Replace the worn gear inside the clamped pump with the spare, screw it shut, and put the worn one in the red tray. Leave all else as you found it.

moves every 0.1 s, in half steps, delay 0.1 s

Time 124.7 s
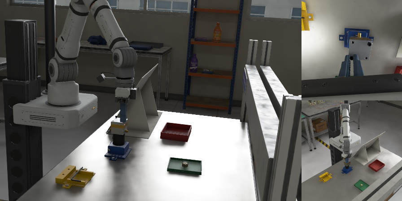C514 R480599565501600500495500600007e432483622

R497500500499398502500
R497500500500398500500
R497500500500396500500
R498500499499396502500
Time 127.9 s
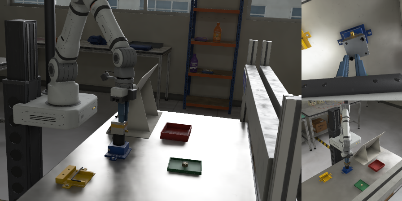C514 R480599565500600500551500586014e432483622

R499500502501604498500
R500498500501604498500
R500498500500604500500
R500500500500604500500
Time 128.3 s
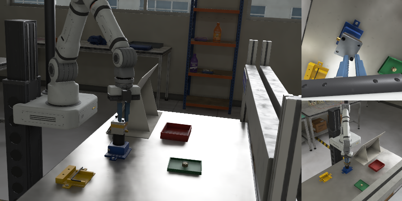C514 R480599565500600500597500526014e432483622

R500500500501602498500
R500500500501602498500
R500500500500604500500
R500500500500604500500
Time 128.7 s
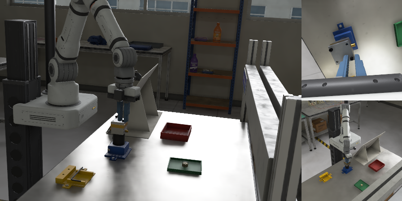C514 R480599565500600500587500450014e432483622

R500500500500602500500
R498500499501602498500
R500500500501604498500
R499498502500604500500
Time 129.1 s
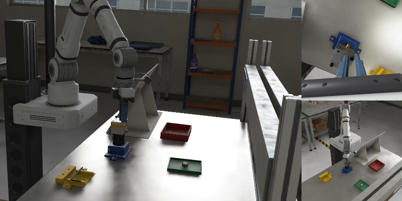C514 R480599565500600500527500404014e432483622

R500498500500602500500
R500500500500602500500
R500500500500576500500
R500500500500534500500
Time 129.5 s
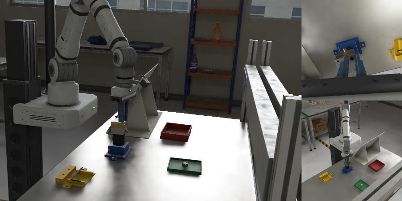C514 R480599565500600500451500413014e432483622

R500500500500508500500
hold
R500500500500500500486
hold
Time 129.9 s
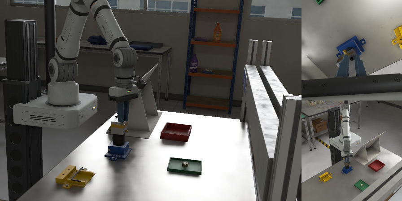C514 R480599565500600500438500421014e432483622

hold
hold
hold
hold
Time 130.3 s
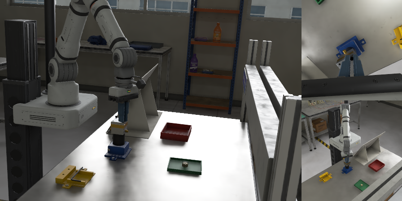C514 R480599565500600500438500421007e432483622

hold
R500498500500472500500
R500498500500430500500
R500498500500406500500
R500498500500398500500
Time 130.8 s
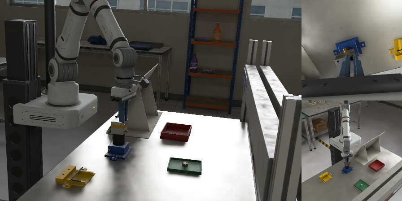C514 R480599565500600500468500405007e432483622

R500498500500396500500
R500498500500396500500
R500498500500398500500
R500498500500398500500
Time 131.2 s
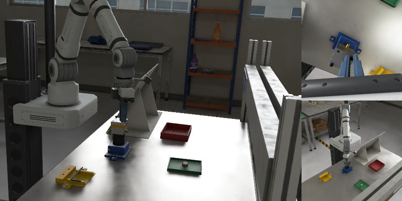C514 R480599565500600500544500410007e432483622

R499498502500396500500
R499498502498396499500
R499498502498398499500
R499498502499398502500
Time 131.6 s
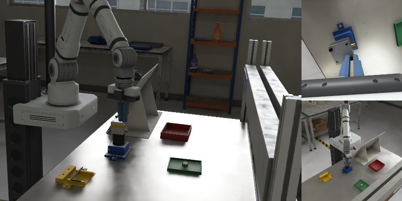C514 R480599565501600500594499467007e432483622

R499498502500396503500
R499498502500396500500
R499498502500396500500
R499498502499396502500
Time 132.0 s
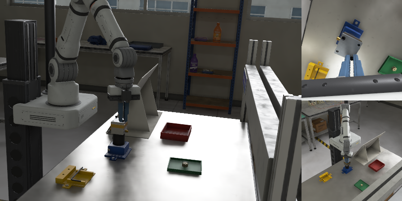C514 R480599565501600500590499543007e432483622

R499498502499398502500
R499498502500398500500
R499498502500396500500
R499498502499396502500
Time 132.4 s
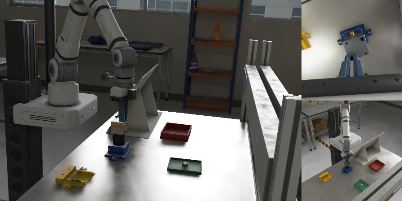C514 R480599565501600500534500594007e432483622

R499498502499398502500
R499498502499398502500
R499498502500396500500
R499498502500396500500
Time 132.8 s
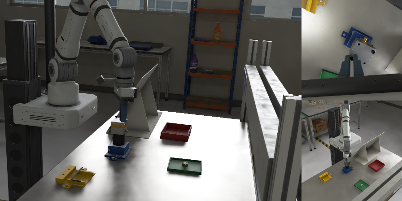C514 R480599565500600500458500591007e432483622

R499498502499398502500
R499498502499398502500
R499498502500396500500
R499498502500396500500
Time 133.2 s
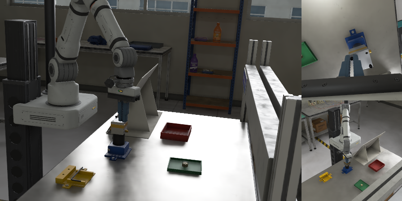C514 R480599565500600500406500535007e432483622

R499498502500396500500
R499498502500398500500
R499498502499424502500
R499498502499466502500
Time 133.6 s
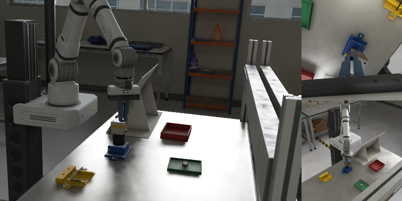C514 R480598565500600500408500461007e432482622

R499498502502492501500
hold
R499500502500500500510
R500500500500500500507
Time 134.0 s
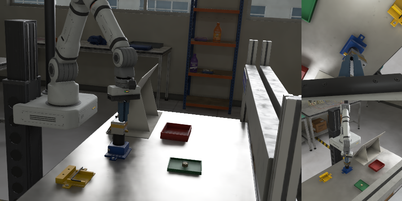C514 R480598565500600500412500453007e432483622

hold
R500498500
R499498502500502500500
R500500500500528500500
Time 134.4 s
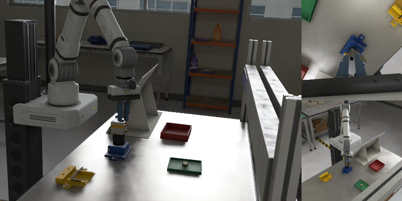C514 R480598565500600500412500453014e432483622

R500500500500570500500
R500500500500596500500
R500500500500602500500
R500500500500602500500
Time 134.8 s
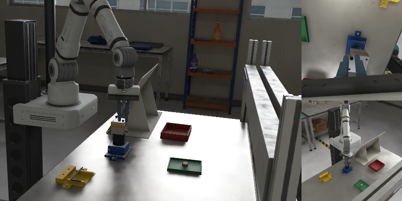C514 R479598565500600500400500505014e432483622

R500500500500602500500
R500498500500604500500
R500498500500604500500
R500500500500604500500
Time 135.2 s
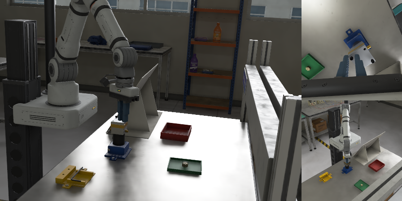C514 R480598565500600500433500574014e432483622

R500500500501602498500
R500500500501602498500
R500500500500604500500
R500500500500604500500
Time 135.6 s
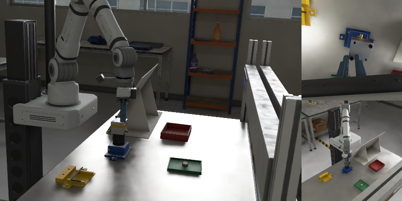C514 R480598565500600500504500600014e432483622

R500500500500602500500
R499500502500602500500
R499500502500604500500
R500498500501604498500
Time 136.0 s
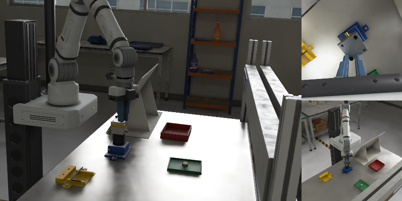C514 R479599565500600500573500568014e432483622

R500498500501604498500
R500500500500604500500
R500500500500602500500
R500500500501602498500
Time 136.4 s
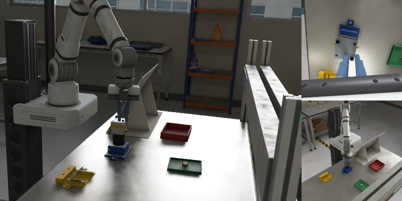C514 R480598565500600500600500496014e432482622

R500500500501604498500
R500500500500604500500
R500500500500602500500
R500500500500602500500
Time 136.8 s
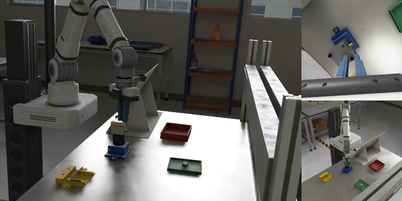C514 R480598565500600500569500427014e432483622

R500498500500604500500
R500500500500604500500
R500500500501602498500
R500500500501602498500
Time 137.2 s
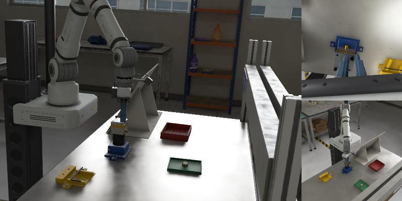C514 R480598565500600500497500400014e432483622

R500498500500604500500
R500500500500576500500
R500500500500534500500
hold
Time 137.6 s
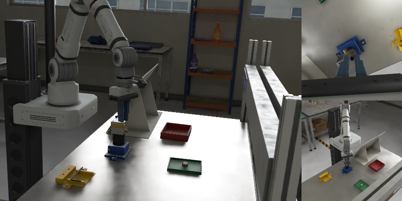C514 R480598565500600500439500421014e432483622

hold
R500500500500500500486
hold
hold
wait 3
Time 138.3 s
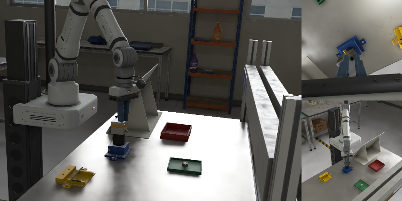C514 R480598565500600500438500422014e432483622

hold
hold
R499500502500490500500
R499500502500450500500
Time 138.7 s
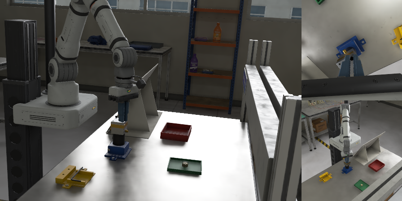C514 R480598565500600500438500421007e432483622

R499500502500412500500
R499498502500396500500
R499498502500394500500
R499500502500394500500
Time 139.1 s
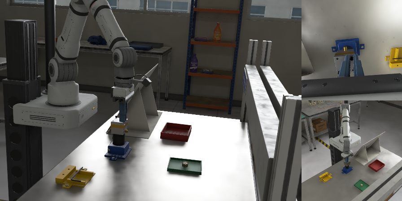C514 R480598565500600500489500401007e432483622

R499500502499394502500
R499500502499394502500
R499500502500394500500
R499500502500394500500
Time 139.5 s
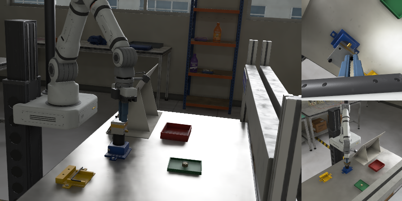C514 R480598565500600500564500423007e432483622

R499500502500394500500
R499500502499394502500
R499500502499394502500
R499500502502394501500
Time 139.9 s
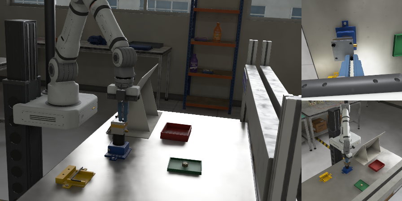C514 R480598565500600500600500492007e432482622

R500500500502394501500
R500500500500394500500
R500500500499394502500
R500500500499394502500
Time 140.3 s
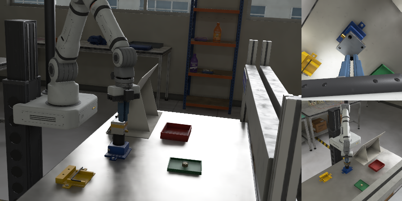C514 R480598565500600500575500566007e432483622

R500500500500404500500
R500500500500442500500
hold
hold
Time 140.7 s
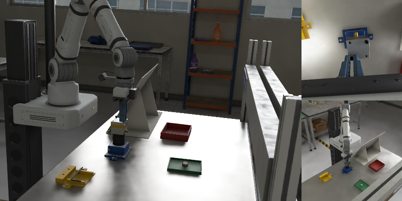C514 R480598565500600500520500598007e432483622

R500500500500500500540
R500500500500500500540
R500500500500500500540
R500498500500500500540
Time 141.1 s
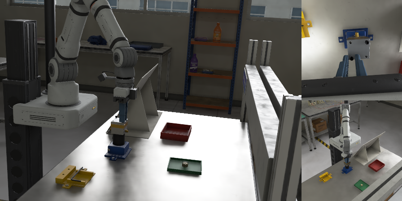C514 R480598565500600500519500598020e432483622

R500498500500500500536
hold
hold
hold
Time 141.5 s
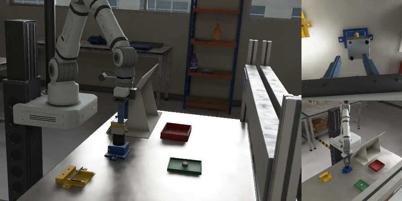C514 R480598565500600500519500598056e432483622

hold
hold
hold
R500498500500530500500
R500498500500574500500
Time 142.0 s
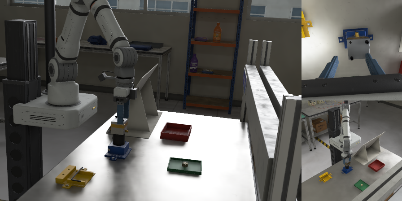C514 R480598565500600500521500598065e432483622

R500496500500602500500
R499496502501610498500
R499496502500610497500
R500496500500610500500
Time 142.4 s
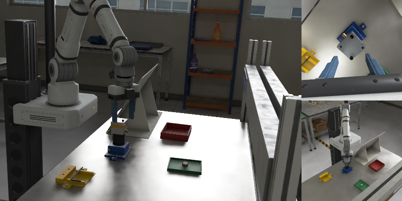C514 R480598565500600500583500557065e432482622

R500494500500582500500
R500492500500536500500
R498484503500516500500
R494474508500520500500
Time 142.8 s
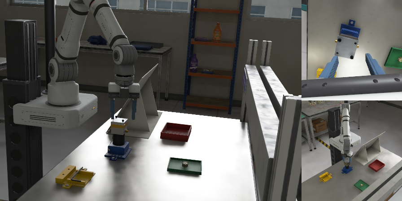C514 R479596565500600500599500512065e431482623

R488478516500526500500
R483492524500528500500
R487512522500528500500
R491532516500528500500
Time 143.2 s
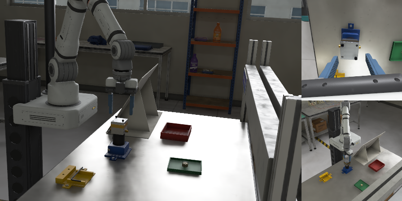C514 R477593569500600500600500492065e428479627

R495540507500522500500
R499538502
R500532500
R500526500
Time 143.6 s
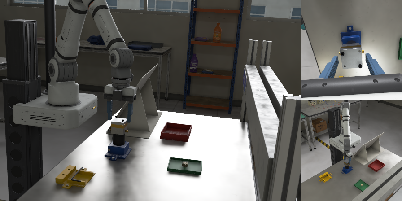C514 R476601571500600500598500479065e430481625

R500518500
hold
hold
R499498502500500500460
R500500500500500500460
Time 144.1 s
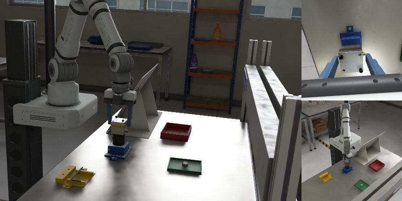C514 R476604571500600500598500480065e431482623

R500500500500500500460
R500500500500500500460
R498500499500500500460
R500500500500500500490
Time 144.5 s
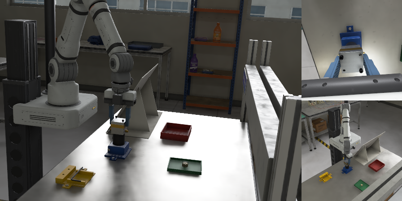C514 R476604571500600500598500480050e431482623

R500500500500500500490
R500494500500500500490
R500484500
R500480500
hold
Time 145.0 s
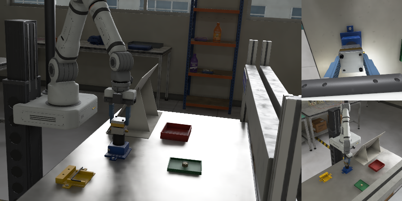C514 R476603571500600500598500480050e431482624

R500494500
hold
hold
hold
R500490500
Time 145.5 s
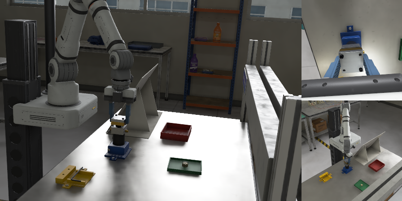C514 R476602571500600500598500480050e430481624

R500482500
R500474500
R502470501
R511468505
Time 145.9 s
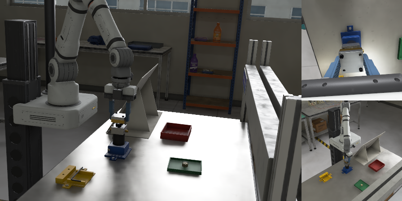C514 R476599570500600500598500480050e429480626

R528468512
R555482519
R577500526
R587524530
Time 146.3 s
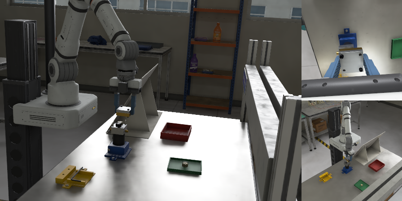C514 R482593573500600500598500480050e430480628

R584542530
R570562525501500498500
R555578519
R540590513
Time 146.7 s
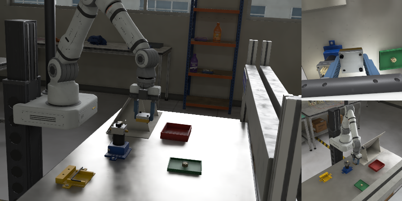C514 R500602579499600500598501480050e443486626

R526594509
R514590505
R505578503
R500552500
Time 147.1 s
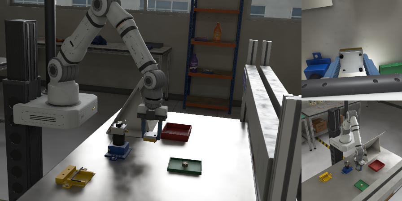C514 R506623582500600500598500480050e455496620

R498528499
R498514499
R499510502
R499504502
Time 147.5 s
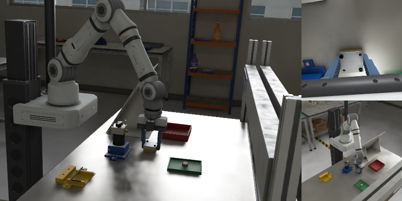C514 R507631582500600500598500480050e458500617

hold
hold
hold
R500500500500500500512
hold
